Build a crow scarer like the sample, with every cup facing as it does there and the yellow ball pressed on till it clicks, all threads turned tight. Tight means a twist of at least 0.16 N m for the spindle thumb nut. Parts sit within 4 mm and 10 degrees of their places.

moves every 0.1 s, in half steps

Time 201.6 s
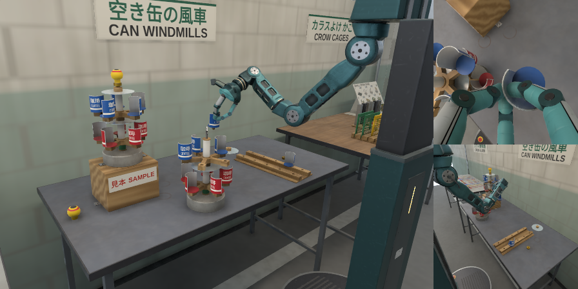C518 R499580585448585488548540578000t500493652i509505652m494504652e583573573

R458452384511442525500
R460456382511444527500
R464462380509446528500
R467470378507448526500
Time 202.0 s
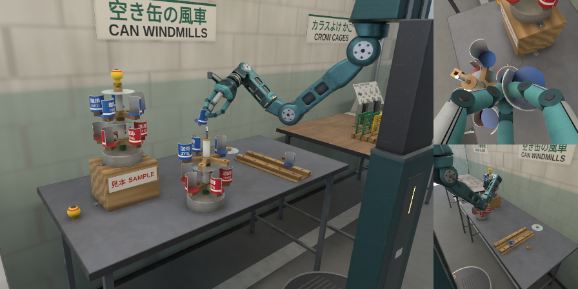C518 R491571559441576472505538592000t500493652i509505652m494504652e576571567

R473480375505452522500
R481494375501456514500
R494520380496466496500
R504542388495476480500
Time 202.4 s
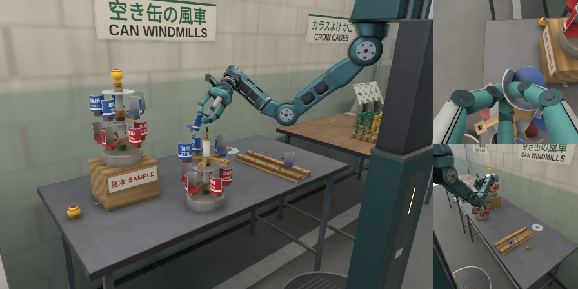C518 R488572533448573456477538590000t500493652i509505652m494504652e570569559

R515566403496492460500
R520578423497504450500
R519566451502510456500
R513542475502510470500
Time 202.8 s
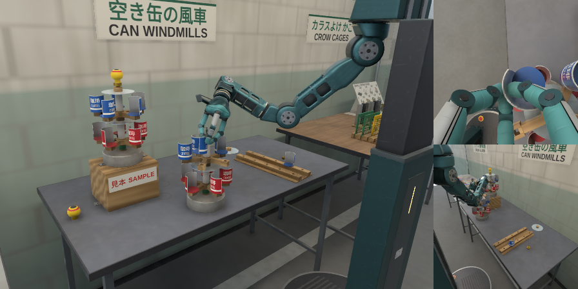C518 R492586518472585456491543590000t500493652i509505652m494504652e568569550

R508520492501506486500
hold
hold
hold
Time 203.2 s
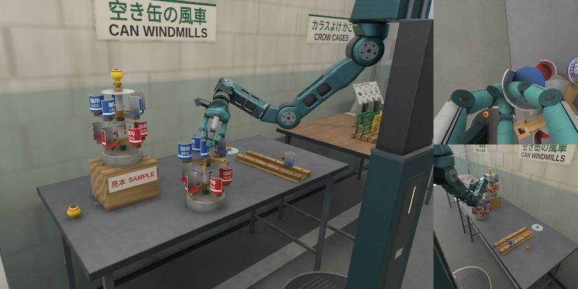C518 R493588518474586457495544590000t500493652i509505652m494504652e568569549

R500510496502508502500
R500522492502516504500
R502528492502514504500
R502528496
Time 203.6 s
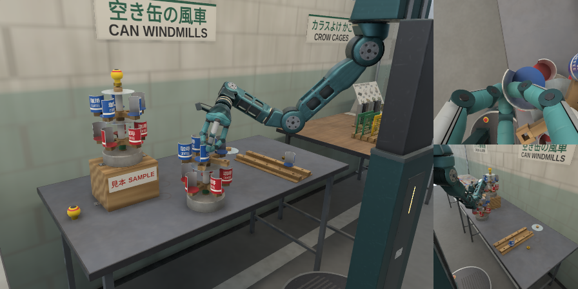C518 R493592517469586460501542591000t500493652i509505652m494504652e572573547

R500528500
R500528500
R498516500
R500506500
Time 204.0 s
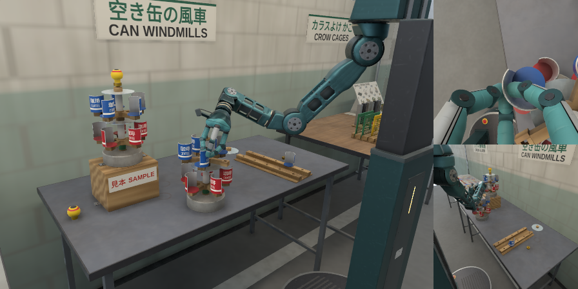C518 R493597517469586460501542591000t500493652i509505652m494504652e573574547

hold
hold
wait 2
Rt500506497i493496496m506496496
Rt500501500i499500500m501500500
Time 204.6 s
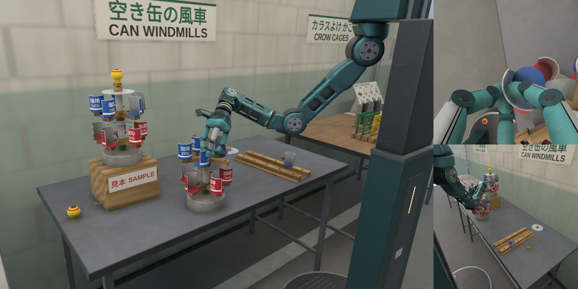C518 R493597517469586460501542591000t500493652i509505652m494504652e573574547

Rt500499500i501500500m499500500
Rt500498500i501501500m499501500
Rt500498499i501501499m498501499
Rt500497499i502501499m498501499
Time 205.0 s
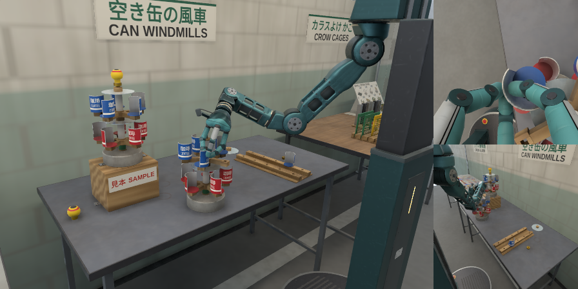C518 R493597517469586460501542591004t500491652i511506652m492505652e573574547

Rt500494500i505503500m495503500
Rt500494500
Ri502501500
Rm498501501
hold
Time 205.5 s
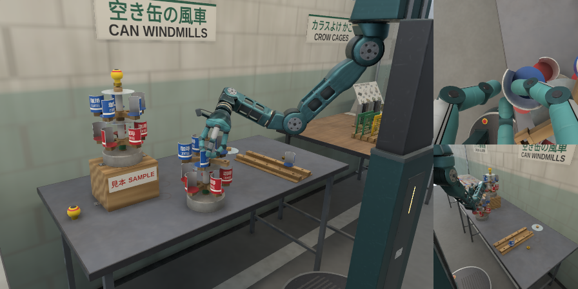C518 R493597517469586460501542591015t500484652i515508652m487508652e573574547

hold
R500476500
R500454502
R504440506
